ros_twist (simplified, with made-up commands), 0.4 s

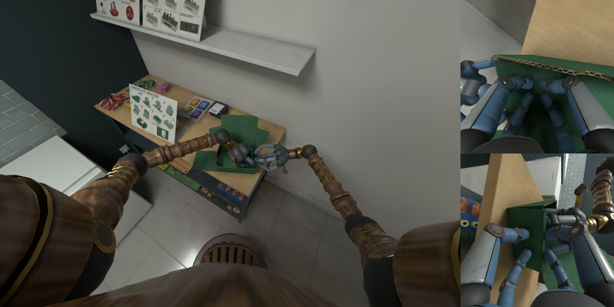R 631 -119 73, -1 94 -33, 70 25 67, 52, tips 0 -36 176, 36 0 177, 0 36 178, -30 -1 174. L 628 -70 30, 1 -57 -82, -73 56 -40, 28, tips 0 23 178, 24 0 179, 1 -25 179, -24 0 178. Base. Head 5 55. Camera 109 5 857, 57 5 -82, 9 -100 0

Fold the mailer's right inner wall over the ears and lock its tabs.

right_twist: {linear: {x: 0.000, y: -0.003, z: -0.016}, angular: {x: -0.02, y: -0.01, z: 0.01}}
right_gripper: {position: 0.049}
right_thumb: {thumb_x: 0.000, thumb_y: 0.003, thumb_z: 0.000}
right_index: {index_x: -0.003, index_y: 0.000, index_z: -0.001}
right_middle: {middle_x: 0.000, middle_y: -0.004, middle_z: -0.001}
right_ring: {ring_x: 0.007, ring_y: 0.000, ring_z: -0.001}
left_twist: {linear: {x: 0.000, y: 0.000, z: 0.000}, angular: {x: 0.00, y: 0.00, z: 0.00}}
left_gripper: {position: 0.066}
left_thumb: {thumb_x: 0.000, thumb_y: 0.002, thumb_z: 0.000}
left_index: {index_x: 0.000, index_y: 0.000, index_z: 0.000}
left_middle: {middle_x: -0.006, middle_y: -0.002, middle_z: 0.000}
left_ring: {ring_x: 0.000, ring_y: 0.000, ring_z: 0.000}
cmd_vel: {linear: {x: 0.000, y: 0.000}, angular: {z: 0.000}}
head: {pan: 0.00, tilt: 0.00}
